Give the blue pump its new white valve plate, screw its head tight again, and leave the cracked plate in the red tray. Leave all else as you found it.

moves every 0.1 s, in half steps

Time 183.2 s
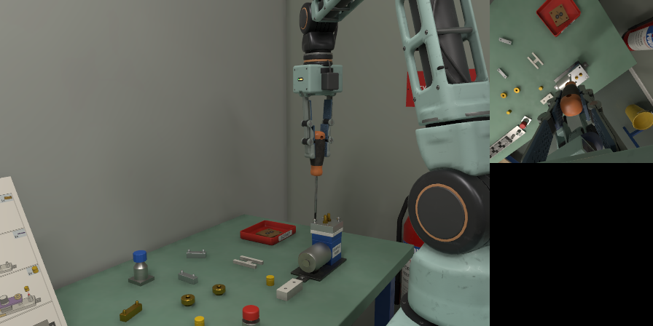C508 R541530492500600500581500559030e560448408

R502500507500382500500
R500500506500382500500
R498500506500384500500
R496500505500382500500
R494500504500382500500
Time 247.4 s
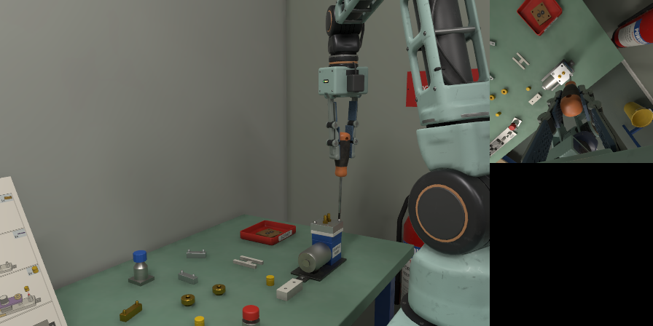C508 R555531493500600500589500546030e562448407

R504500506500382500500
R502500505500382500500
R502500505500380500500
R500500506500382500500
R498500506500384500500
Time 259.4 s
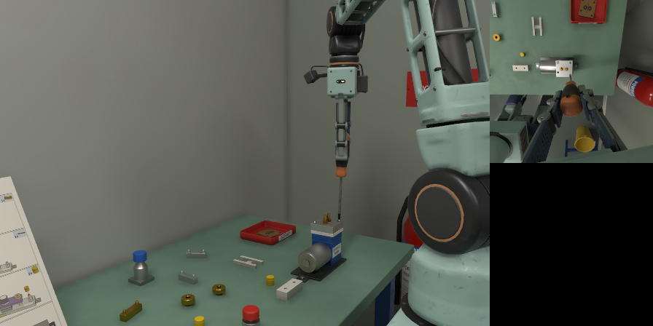C508 R555531494500600500535500594030e563448408

R500500506500382500500
R498500506500384500500
R495500507500390500500
R499502504500432500500
R499506502500476500500
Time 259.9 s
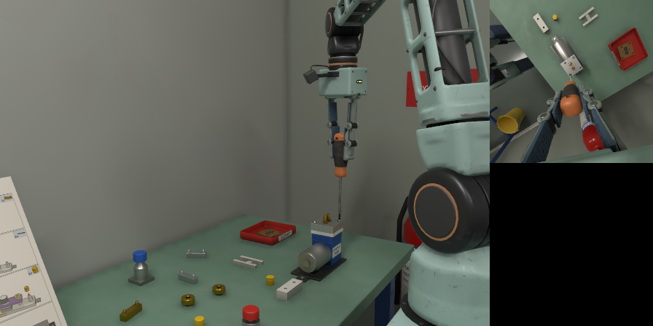C508 R555531496500600500444500583030e563449410

hold
R500504500
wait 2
R499508497501542498500
R503510497500584500500
R504510495500600500500
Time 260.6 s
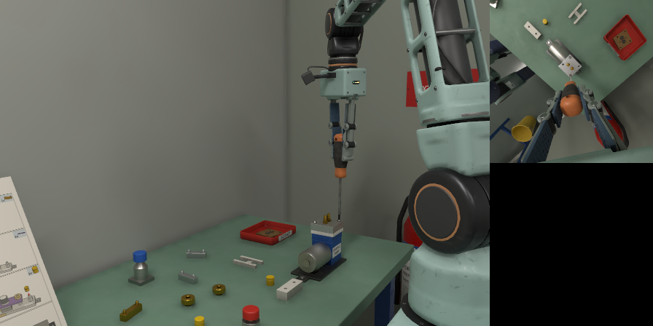C508 R555532495500600500469500595030e563448409

R502510494500600500500
R500510494500602500500
R500510494500602500500
R498510495500600500500
R496508499498602499500
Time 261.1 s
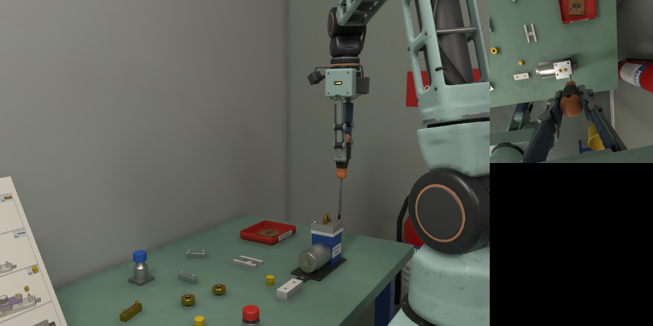C508 R555532494500600501558499581030e562448407

R494508498498602499500
R495508496500602500500
R495508496502602501500
R499508497501602503500
R497508501499604502500
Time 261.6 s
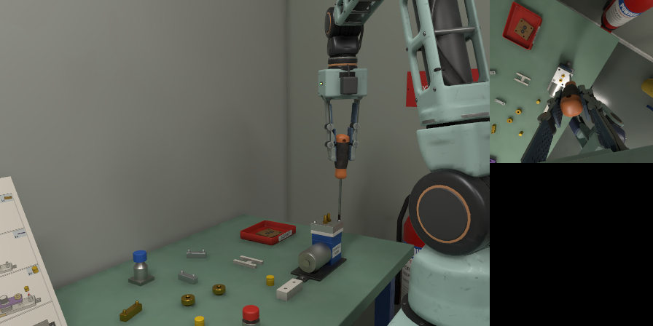C508 R554532493500600500600500502030e561448407

R493508502500600500500
R496508500500578500500
R499500502500486500500
hold
hold
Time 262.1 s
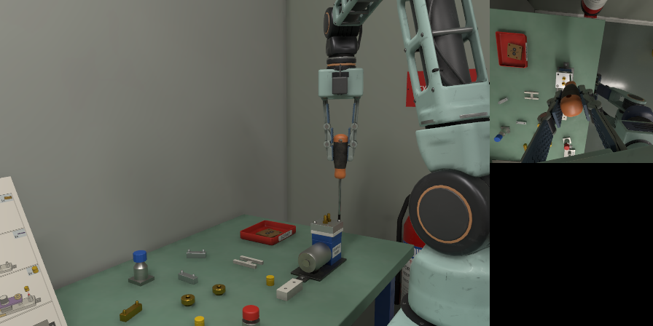C508 R554532493500600500596500472030e560448407

R500500500
hold
hold
R500492500
R500482500
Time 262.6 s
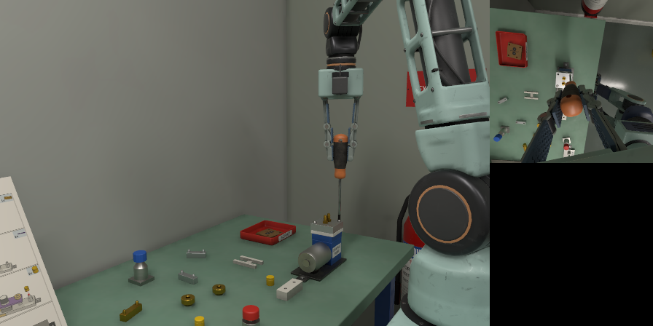C508 R554531493500600500596500473030e561448407

R500470500
R499468497
R489474500500496500500
R473478498502490501500
R443482498504480500500
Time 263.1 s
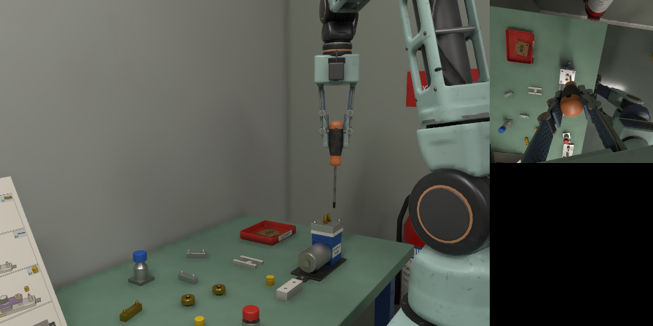C508 R550524493500600501598501478030e561448406

R415486493509470499500
R394498492511462498500
R387510493511458500500
R388518496512456502500
R390524497511454504500
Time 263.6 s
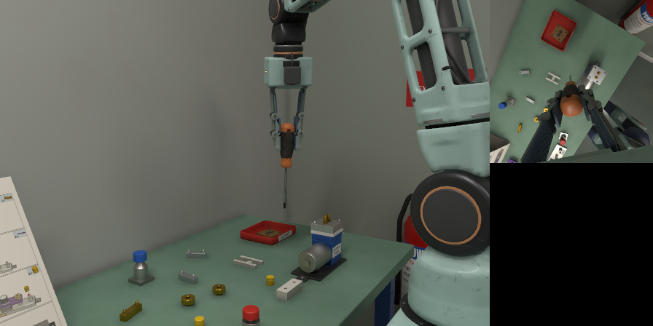C508 R520526491498599511599500516030e557448404

R389528494511454504500
R386532495511456504500
R391534493512456507500
R392536491512454507500
R395540494510454508500
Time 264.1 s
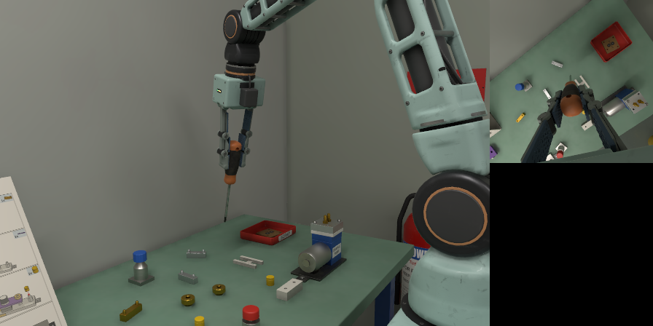C508 R490535489487597519583500556030e550450406

R395546494510456508500
R401554496509458510500
R412558496507464509505
R434560499504476506500
R456562498503486503500
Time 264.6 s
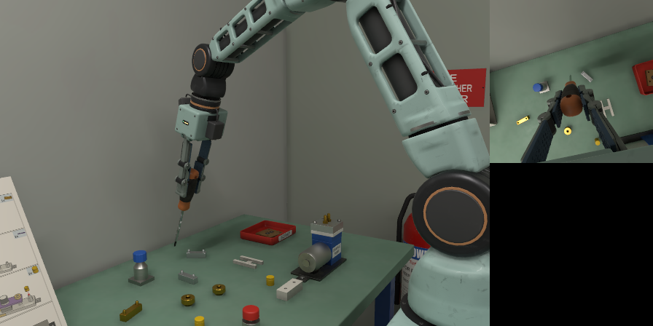C508 R467550488476595519561500580031e540455413

R485554494
R507544492498498499500
R525536484495500496500
R538536474493502491500
R546540468492500488500
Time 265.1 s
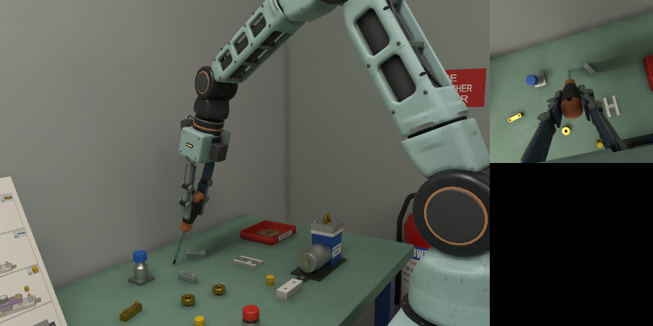C508 R470560484477596516560500580031e539456414

R550550465490500486500
R547556467490500486500
R542556469490500486500
R534560472490500486500
R534564479490500488500
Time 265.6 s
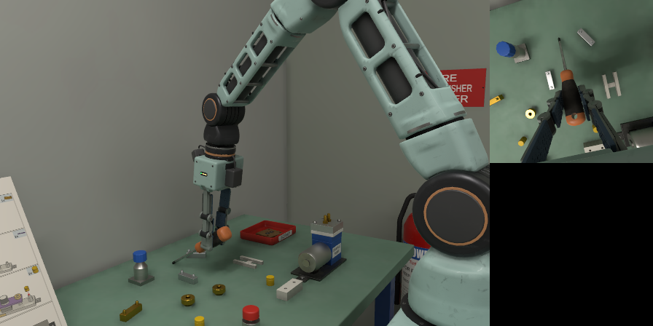C508 R482575476489599508559500581031e537457416

R525564484490500488500
R516558485492502488500
R512548492493500491500
R508536495494500493500
R506524496
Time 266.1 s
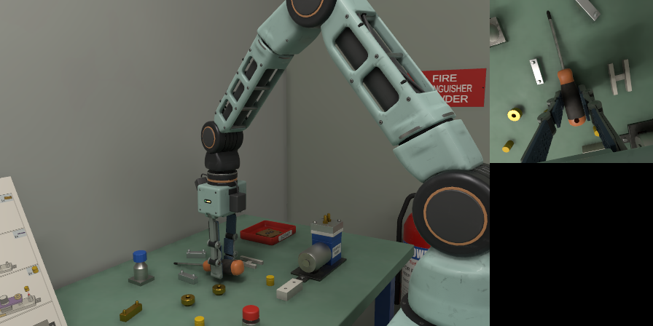C508 R487590472498600501560501580031e531462422

R501514498499500497517
R501506498499500497500
hold
R500500500
hold
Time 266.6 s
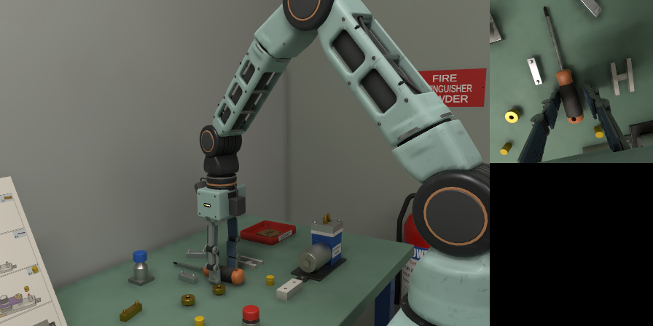C508 R487591472499600500560500580048e530463422

hold
R500486500
R500468500
R500452500
R500446500
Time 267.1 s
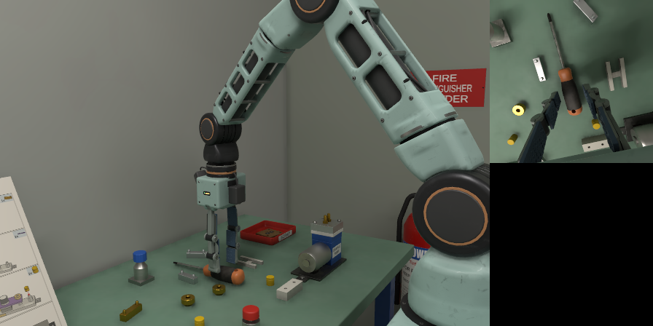C508 R487584472499600500560500580048e532461420

R500454500
R500464500500500500540
R503460497500500500540
R507448492500500500540
R515444484500500500540
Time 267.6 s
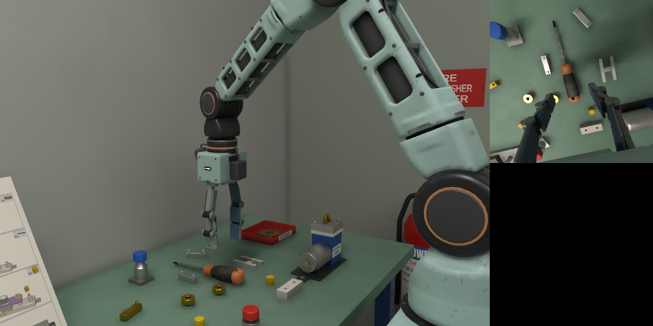C508 R488573471499600501560500580069e538456415

R521446478498500499540
R525450473498500499540
R528454472500500500540
R528456472501500498527
R524458475
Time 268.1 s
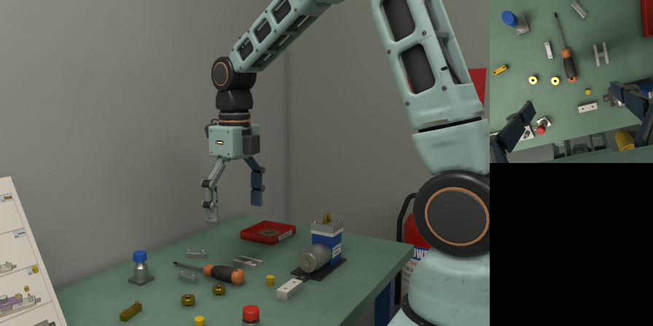C508 R495558463499600501559500580138e548450406

R518468481
R513482488498500499500
R507492494
hold
hold
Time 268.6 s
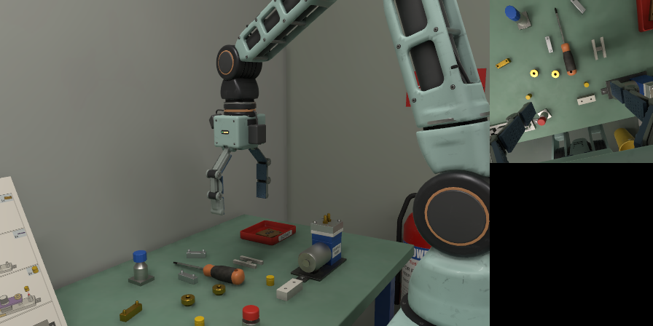C508 R498554461499600500559500580138e552448402

hold
hold
hold
hold
hold
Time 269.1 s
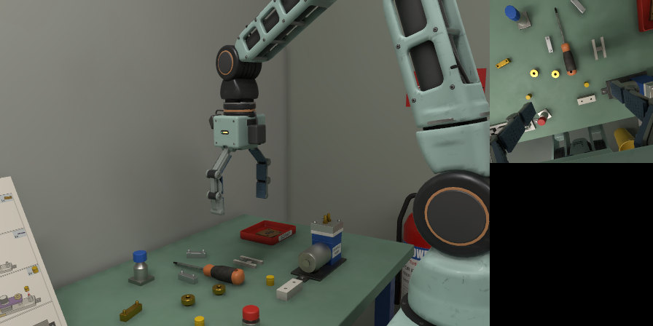C508 R498554461499600500559500580138e552448402

hold
hold
hold
hold
hold
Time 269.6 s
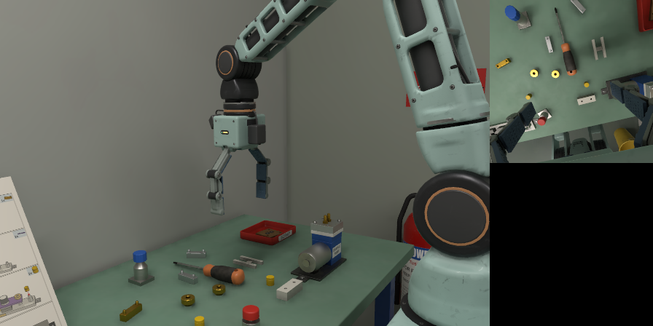C508 R498554461499600500559500580138e552448402

done
